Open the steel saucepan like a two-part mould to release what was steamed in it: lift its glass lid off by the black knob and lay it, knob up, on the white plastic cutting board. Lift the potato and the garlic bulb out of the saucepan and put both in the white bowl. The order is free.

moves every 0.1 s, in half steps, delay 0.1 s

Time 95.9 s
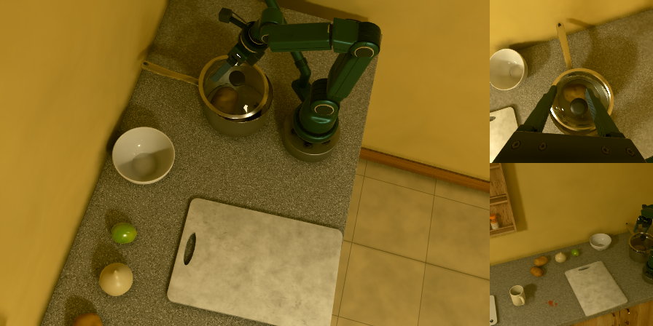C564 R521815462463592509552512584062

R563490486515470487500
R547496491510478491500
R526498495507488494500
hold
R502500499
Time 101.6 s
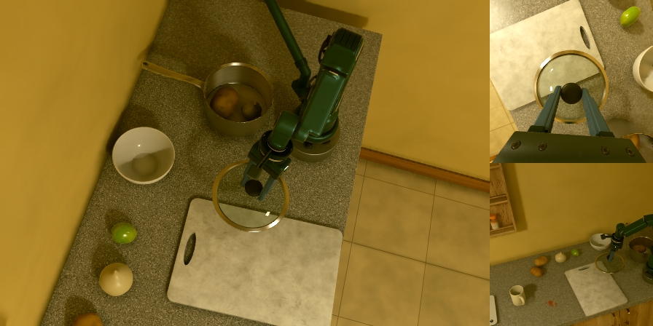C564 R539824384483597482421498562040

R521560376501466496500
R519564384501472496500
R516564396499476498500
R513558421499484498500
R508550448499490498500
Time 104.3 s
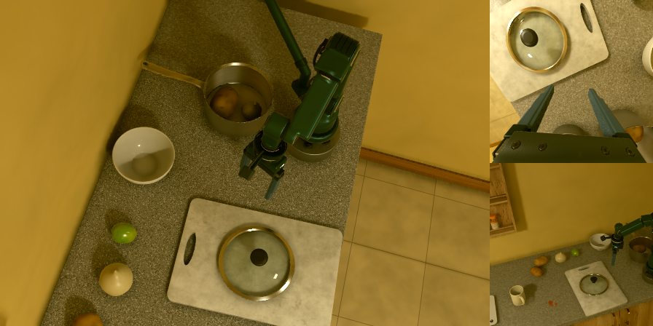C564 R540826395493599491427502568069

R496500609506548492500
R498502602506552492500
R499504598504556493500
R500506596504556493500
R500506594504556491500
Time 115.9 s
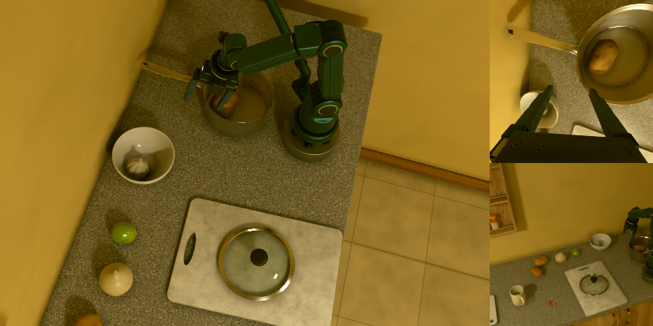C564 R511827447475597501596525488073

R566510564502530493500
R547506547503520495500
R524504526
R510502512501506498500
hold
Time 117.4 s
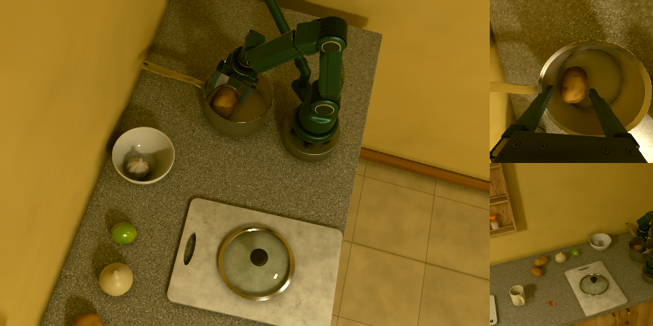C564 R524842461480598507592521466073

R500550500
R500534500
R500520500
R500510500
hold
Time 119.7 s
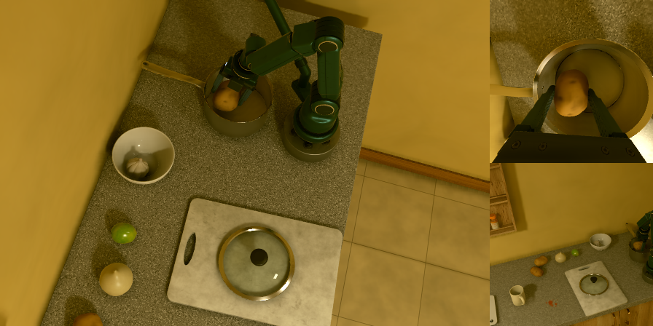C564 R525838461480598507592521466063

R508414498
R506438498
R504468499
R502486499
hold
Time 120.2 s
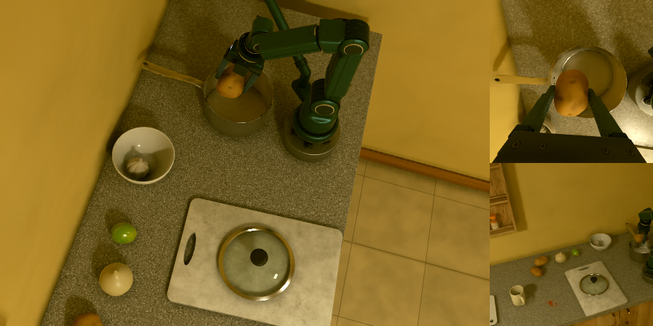C564 R526826460480598507592521466063

hold
hold
R487498491498502501500
R471496479495506504500
R444494458490512507500
R422492439484516509500
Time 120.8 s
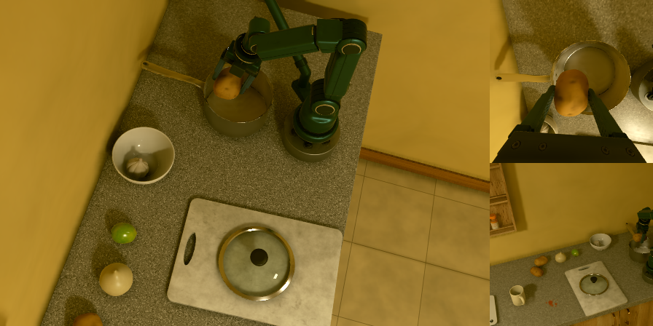C564 R523825458479598506591521463063

R406490425480520512500
R398490421479522512500
R395496418477528513500
R395506418474532512500
R395518418474536510500
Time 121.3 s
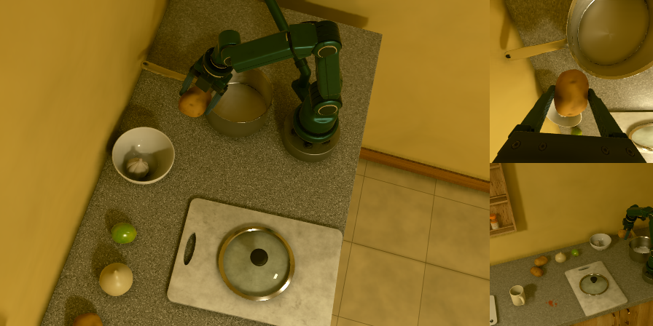C564 R499824440471595495579521443063

R396528420476540509500
R401532422475540507500
R407532429477538507500
R426524444481532507500
R448516463487522506500
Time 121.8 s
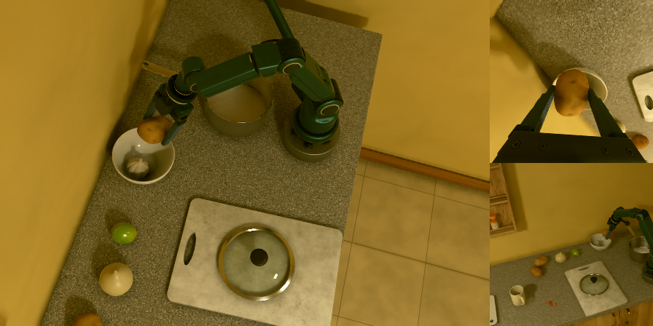C564 R478831424464592488558512420063

R471508479493512504500
hold
hold
hold
hold
R500512500
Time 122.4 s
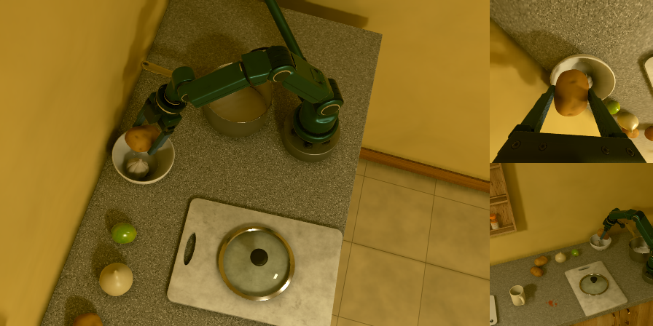C564 R475832421461591487553511416063

R500526500
R500542500
R500548500
R500540500
R500526500
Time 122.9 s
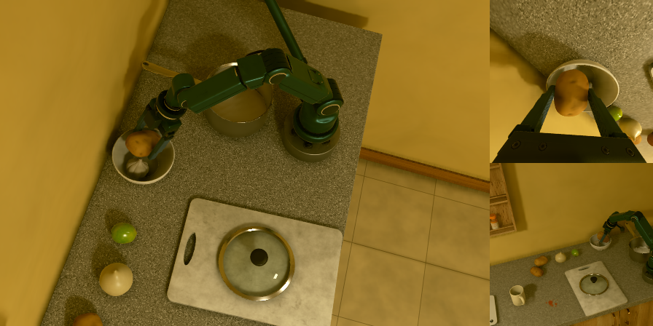C564 R474840421461591487554511416063

R500512500
R500506500500500500508
hold
hold
hold
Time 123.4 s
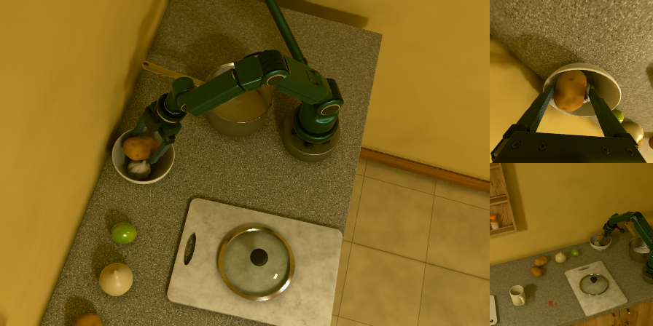C564 R474842421461591487554511416071

hold
hold
R502488501
R507472502
R514446506
R523426508500500500509
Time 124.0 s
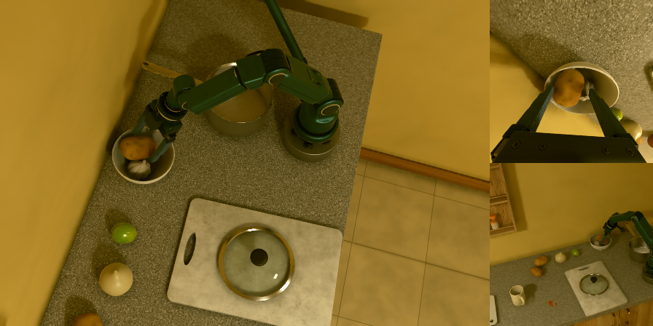C564 R475838421461591487554511416071

R538410510
R551402510
R564404513
R568410514
R559430510
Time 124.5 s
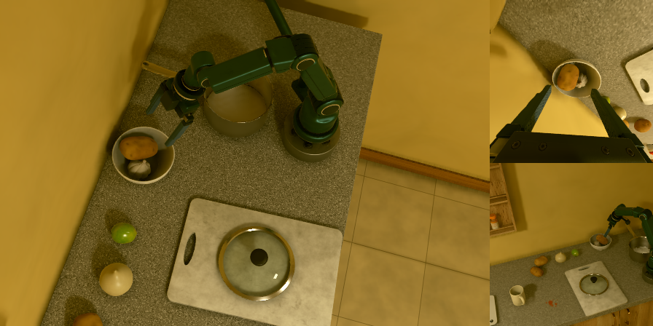C564 R485819424461591487553511416080

R541452507
R524476504499500498500
hold
hold
hold
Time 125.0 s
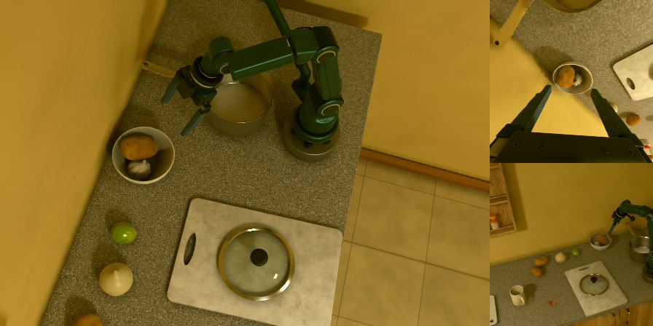C564 R493810425461591487553511416080

hold
hold
hold
hold
hold
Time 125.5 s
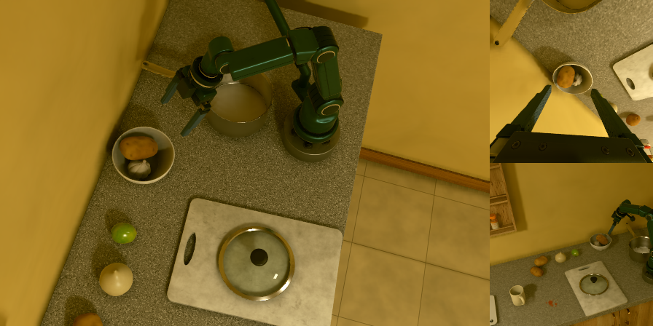C564 R493810425461591487553510416080

hold
hold
hold
hold
hold
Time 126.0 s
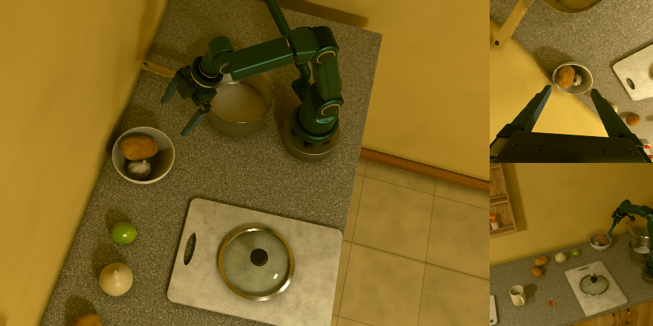C564 R493810425461591487553510416080

done
